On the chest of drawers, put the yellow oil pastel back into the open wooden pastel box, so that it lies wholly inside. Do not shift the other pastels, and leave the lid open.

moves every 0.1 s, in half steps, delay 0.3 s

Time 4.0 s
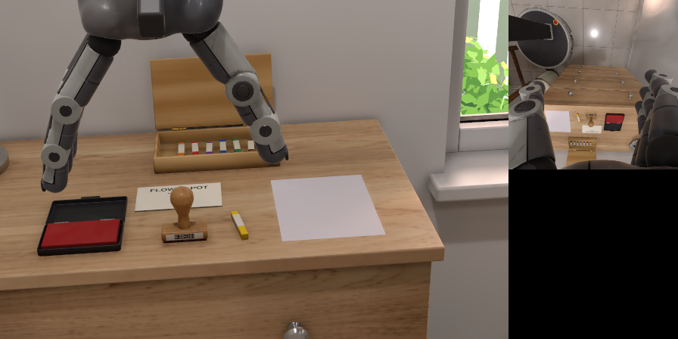C526 R478574417500600500400500493152t500408676i530590678m500590678r470590678e572483439

hold
Ri500503499r500503499
Ri500513494r500513494
Ri500520490r500520490
Ri500528482r500528482
Ri500522485r500522485
Ri500515489r500515489
Ri500508494r500508494
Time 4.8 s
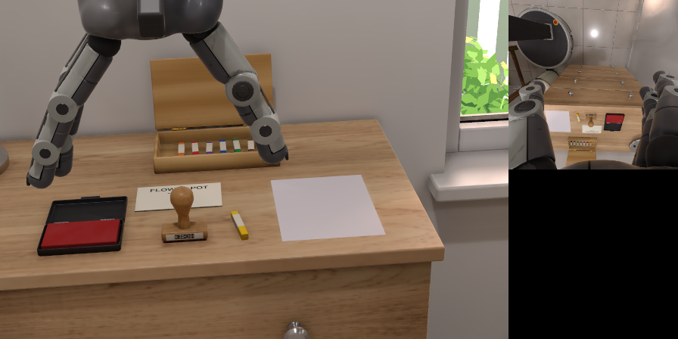C526 R478574417500600500400500493152t500408676i530605672m500590678r470605672e572483439

hold
Rt500501500m500499500
R500500506t500503501m500496501
R502504518t500509504i500497503m500485505r500497503
R505506532t500505500i500500499m500496500r500500499
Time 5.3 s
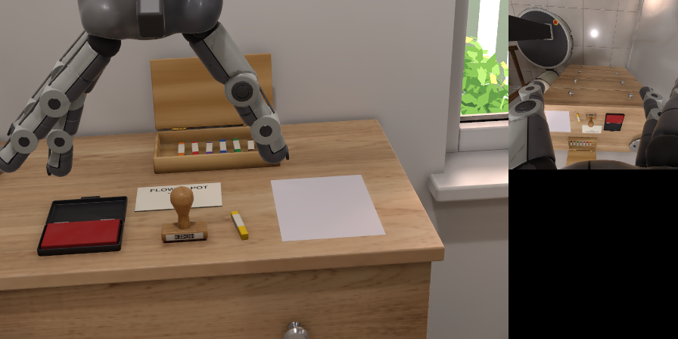C526 R478574417500600500400500493152t500407676i530624657m500590678r470624657e572483439

R506508547500498500500t500503499i500500499r500500499
R507512559i500502498m500503497r500502498
R507516568500498500500t500501498m500500498
R507518572500498500500t500503499m500497499
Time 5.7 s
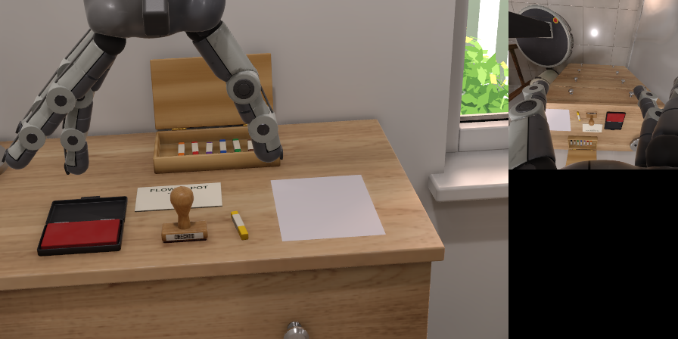C526 R478575424500600500400500493145t500414678i530623658m500582680r470623658e573482441

R507516572500498500500t500504500m500496500
R509518571t500505500m500495500
R507520572500498500500t500505500m500495500
R507522572t500508500m500496500
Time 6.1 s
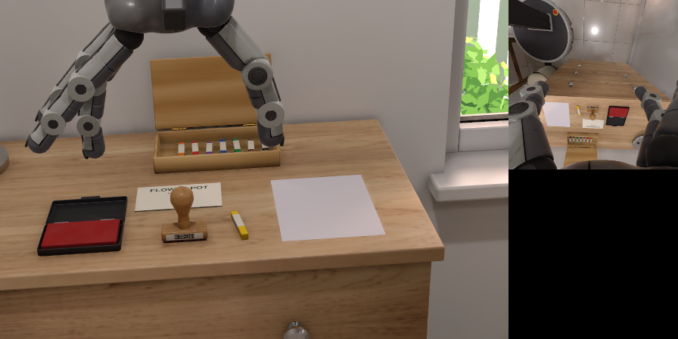C526 R479579437500600500400500491142t500416676i530625656m500581678r470625656e574482444

R507522572500498500500t500503500m500496500
R509522571t500507500m500496500
R508524569502498499500t500502500m500496500
R508526569t500508500m500496500
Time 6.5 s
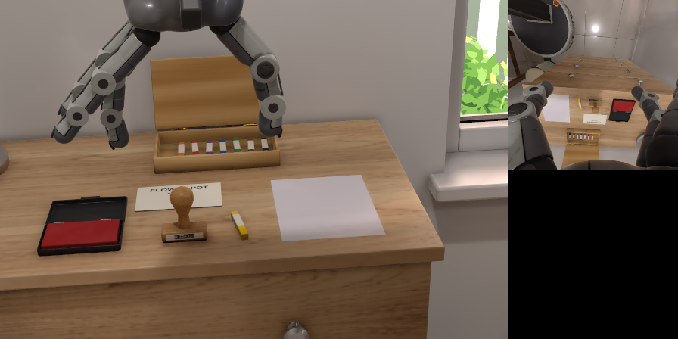C526 R481583453500600499401500490130t500423676i530625656m500576678r470625656e574482448

R508526569500498500500t500502500m500495500
R506528570t500508500
R507530568501498502500t500507500m500495500e486508516
R507530566t500508500m500495500
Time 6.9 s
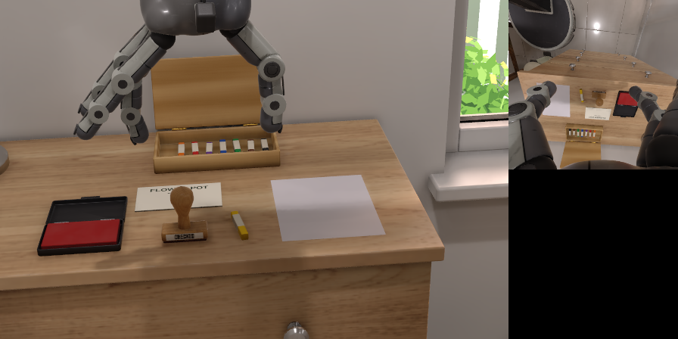C526 R483590471500600500401500488118t500429676i530625656m500570678r470625656e572483454

R509532565502498499500t500507500m500495500
R507534568t500507500m500495500
R505536568500498500500m500495500
R506536564t500506500m500495500
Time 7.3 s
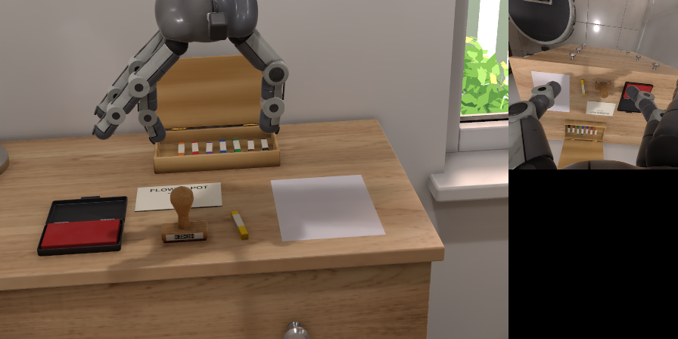C526 R484595484500600500401500487107t500435676i530625656m500565678r470625656e570484457

R507538561501498502500t500506499m500494500
R507542561t500507499m500495500
R507544559500498500500t500506500m500494500
R504540554t500506500m500495500
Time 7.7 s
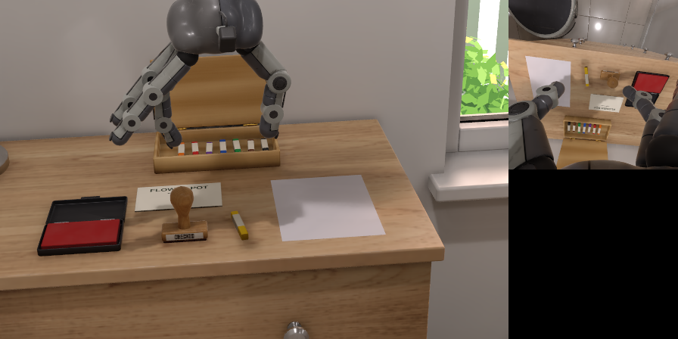C526 R485605500500600500401500485094t500442676i530625656m500559678r470625656e565489465

R504536545t500505500m500494500
R506530534503498501500m500495500
R504520522t500504498m500495500
R502510512t500504497m500495499
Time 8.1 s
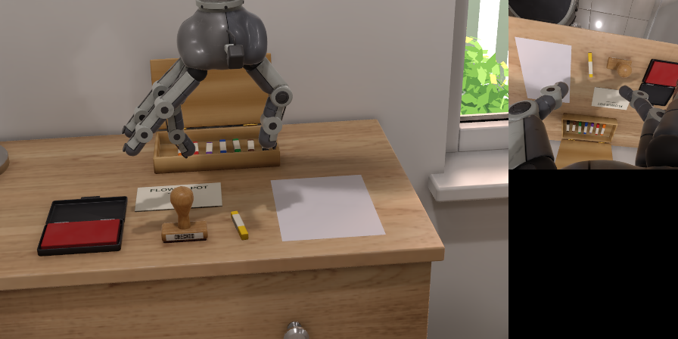C526 R487614512500600499401500484081t500448676i530625656m500553678r470625656e561494472

R502504506m500495498
Rt500505500i500498502m500491499r500498502
Rt500500499i500500501m500498498r500500501
Rt500500499
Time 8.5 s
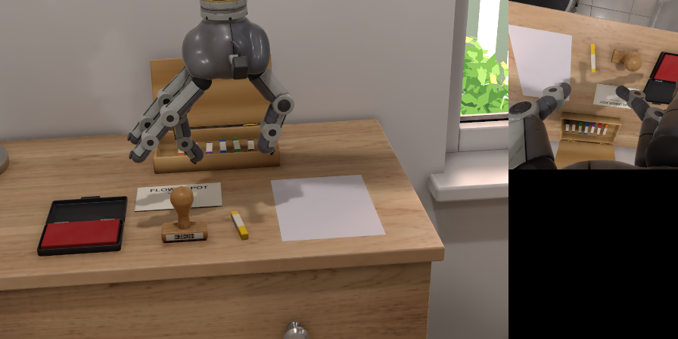C526 R487617515500600500401500483070t500453674i530625656m500547677r470625656e560495474

R499506498494500502500t500501500m500499500
R499518496486502503500t500509499i500497503m500487498r500497503
R499532496481502505500t500504493i500501499m500496493r500501499
R501542497475502507500
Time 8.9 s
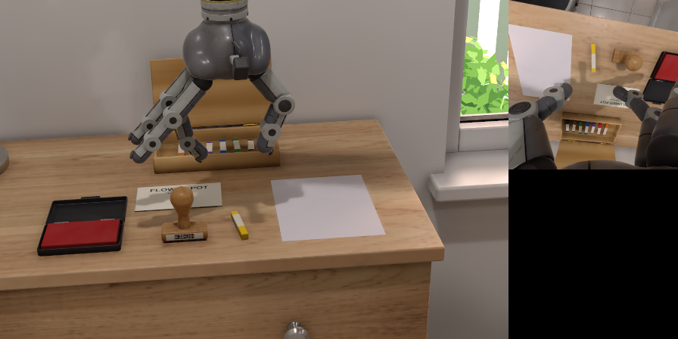C526 R487617515500600500401500483066t500454673i530624657m500544676r470624657e560495474

R502544499471502508500t500500492i500502498m500504493r500502498e494534555
R503546501469502509500t500501494m500500493
R501548502469502509500m500497493
R501548502469504507500t500501496m500496493
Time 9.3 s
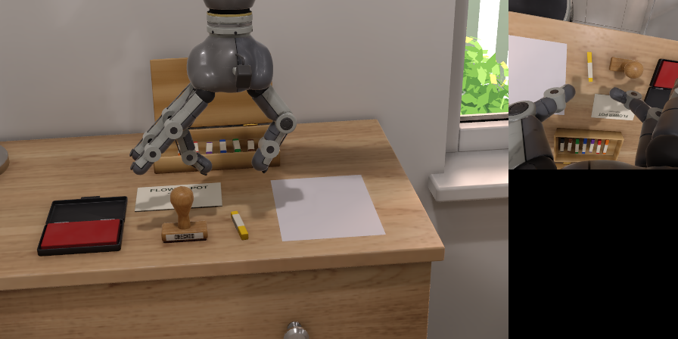C526 R487625514496599484401494485055t500459668i530624657m500538669r470624657e559499481

R501544504475504507500t500507495m500496496
R501538502483502506500t500507496m500496498
R502528499t500509498m500495500
R502520499496500501500m500495500
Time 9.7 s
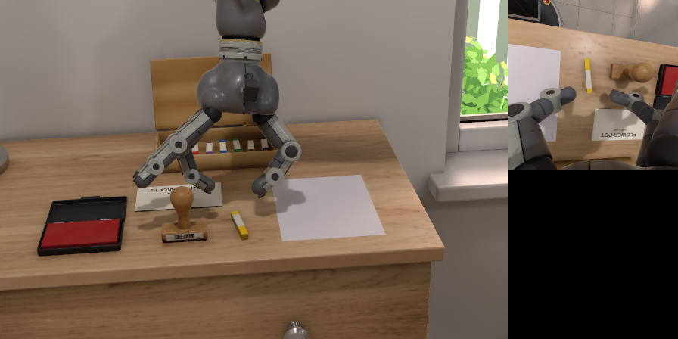C526 R487636514490591461402484490048t500463660i530625657m500534660r470625657e558511498

R500510500t500499501m500495500
Rt500502500m500499499
Rt500504499i500497502m500496498r500497502
Rt500499500i500499500m500499500r500499500
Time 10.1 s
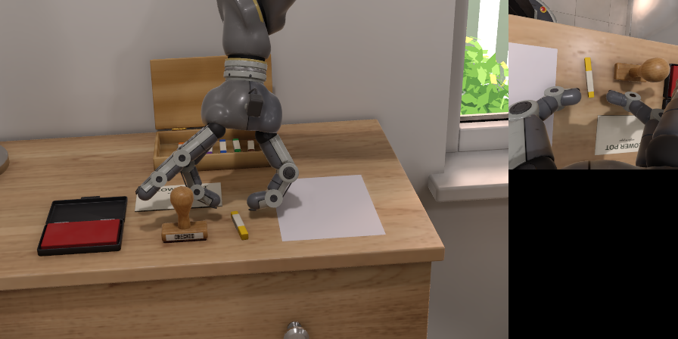C526 R487641514488589457402483490035t500470658i530625657m500529660r470625657e558515501

Rt500502499i500498502m500494499r500498502
R502504499t500499500i500502499m500501501r500502499
R502508499502500499500t500502500i500498502m500498500r500498502
R500510500t500503501i500501499m500497501r500501499
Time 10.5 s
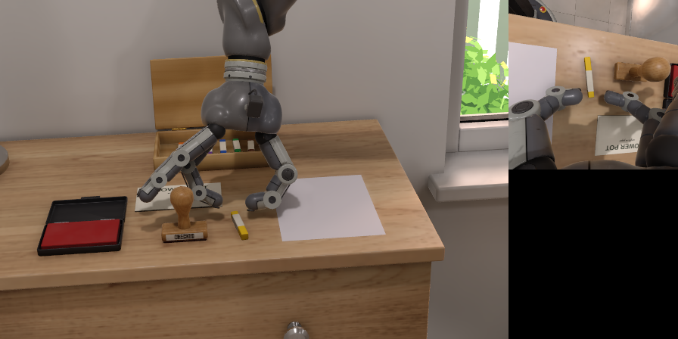C526 R487641514488589457402482490032t500471658i530623658m500526659r470623658e558515501

R500508500t500505501
R501506502t500505500m500496500
R501504502500498500500t500504500m500495500
Rt500504499
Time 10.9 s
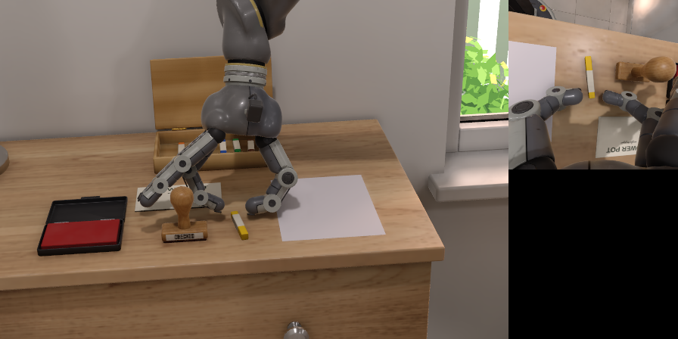C526 R487642514489590457402483490026t500474658i530624658m500523660r470624658e557516502

Rt500503500
Rt500503500m500498500
Rt500504500m500495500
hold
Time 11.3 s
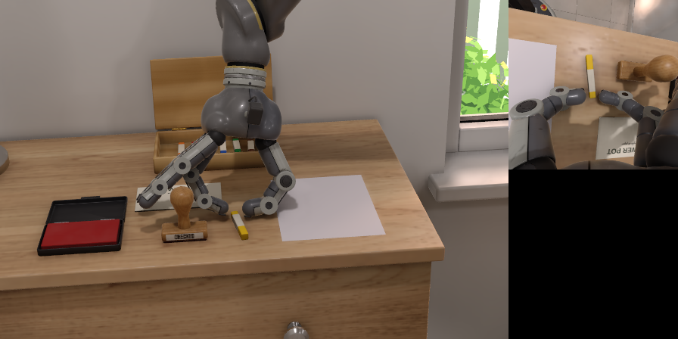C526 R487643514489590457402483489018t500477658i530624657m500518660r470624657e557517502

Rt500504499m500495500
Rt500504500m500495500
Rt500504500m500495500
Rt500504500m500495500
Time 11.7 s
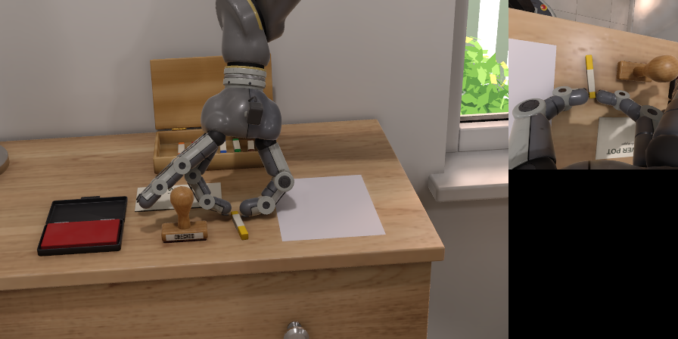C526 R487643514489590457402483489009t500481658i530624657m500514660r470624657e557517502

Rt500500499m500499500
Rt500501498i500497503m500497498r500497503
Ri500493506r500493506
Rt500503499m500496498
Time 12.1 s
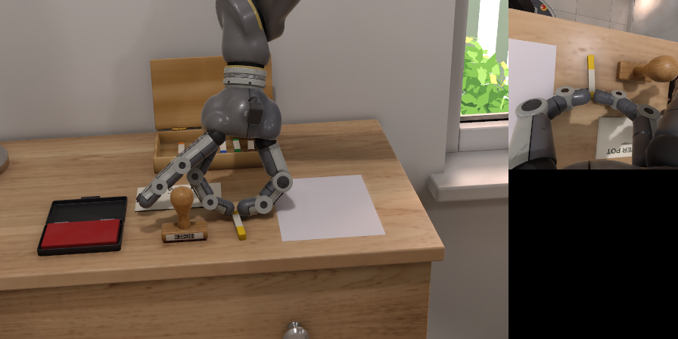C526 R487643514489590457402483489003t500484659i530624657m500510661r470624657e557516502

Ri500494505r500494505
Ri500494505r500494505
Rt500502499
R500494500i500498501r500498501
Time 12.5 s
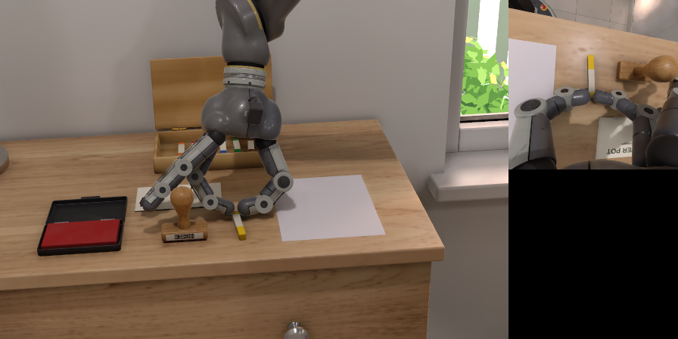C526 R487643514489590457402483489003t500484658i530618663m500510660r470618663e557517502

R500486500i500501499r500501499
R495474508
R490464520502500499500
R479456542510502498500
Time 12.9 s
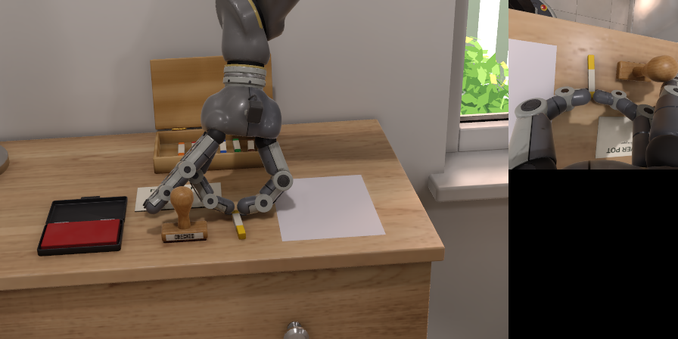C526 R487642514489590457402483489003t500484658i530613667m500510660r470613667e557516502

R467452561521502499500
R460456572527502499500
R456464578531504497500
R456472584531504497500
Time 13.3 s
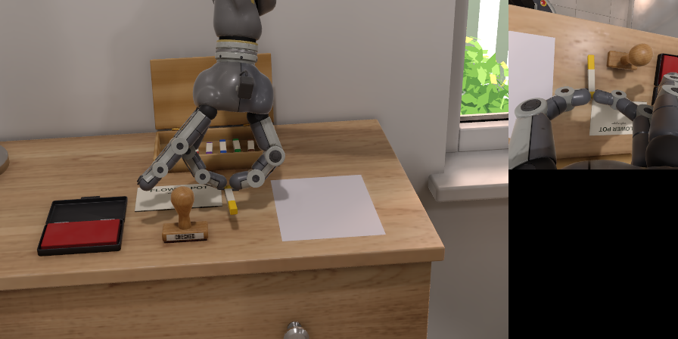C526 R483634521489592462402484490003t500484658i530612667m500510660r470612667e557514500

R454476585531504497500e461524480
R454482585533504497500e457530481
R453486583532504495500
R456490580530504495500
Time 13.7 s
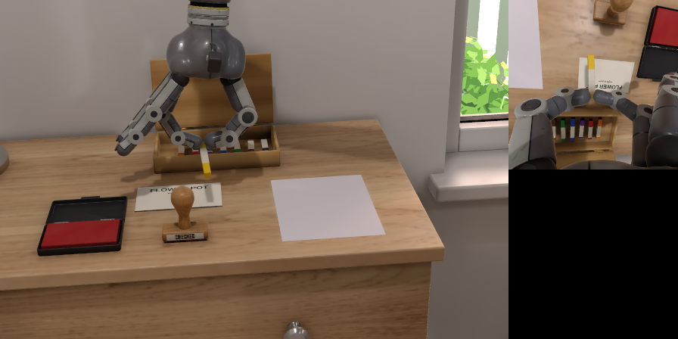C526 R474626539490598484401488489003t500484658i530612667m500510660r470612667e553516496

R462494571526502497500
R469498556521502499500i500503498r500503498
R478502540516502498500
R487504524511500500500
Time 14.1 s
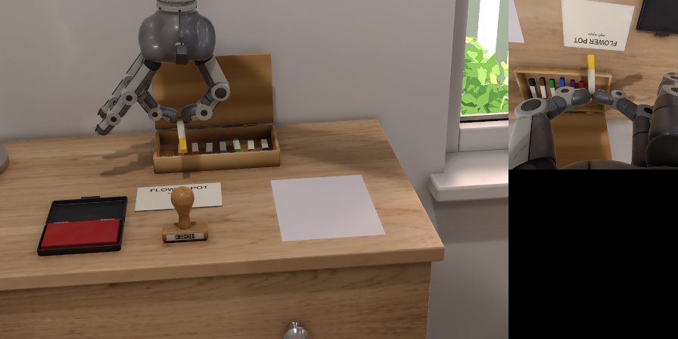C526 R463623559494600508401495490003t500484658i530612667m500510660r470612667e542527494

R495502510
hold
hold
Rt500502499i500501499r500501499
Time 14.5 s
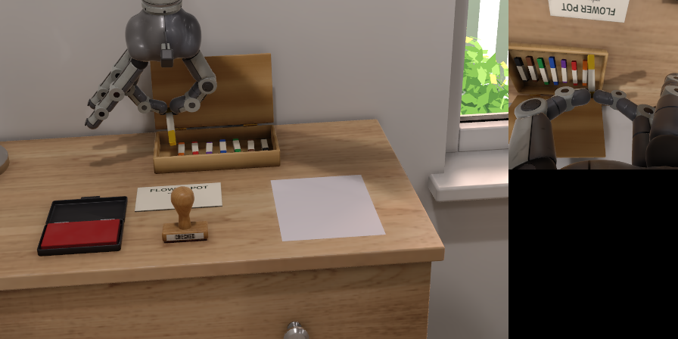C526 R460624565495599515401496490003t500484658i530615665m500510660r470615665e539533495

R498508505500502500500
R497514514499506498500
R495520523499508498500
R494526525500508500500
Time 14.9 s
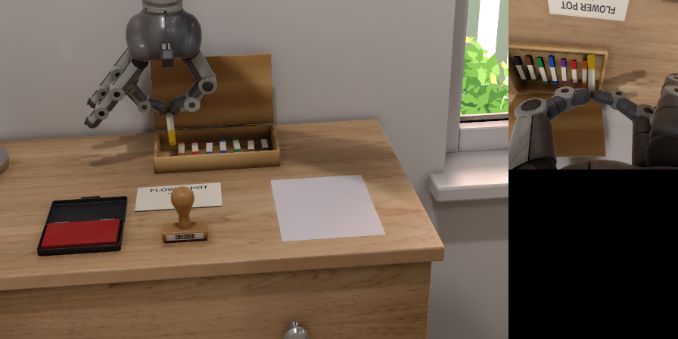C526 R460624565495599515401496491003t500484658i530614666m500510660r470614666e539533495

R495530523498510501500
R496530518498510501500
R498530511
R499528504
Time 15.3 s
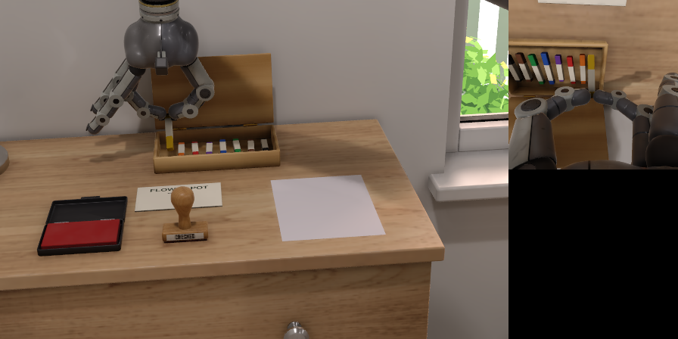C526 R459629570496599515400497497003t500484658i530613667m500510660r470613667e537544498

R500520500
R500514500
R500508500
R500506500
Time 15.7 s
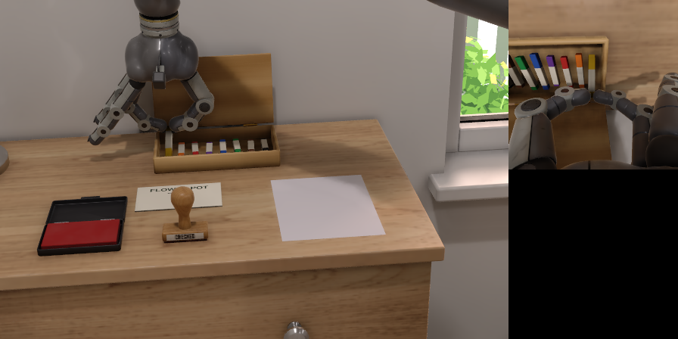C526 R458635572497599515400497500003t500484658i530613667m500510660r470613667e536550500

hold
hold
hold
Rt500501500i500502498m500498499r500502498
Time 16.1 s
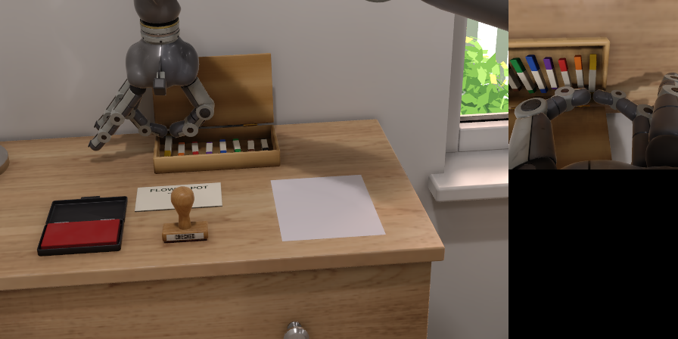C526 R458637572497599515400497500003t500484658i530613667m500510660r470613667e536551500

Rt500501500i500501500m500499500r500501500
Rt500498500i500501500m500502500r500501500
Rt500497500m500503500
Rt500495500i500501499m500506500r500501499
Ri500506495m500508500r500506495
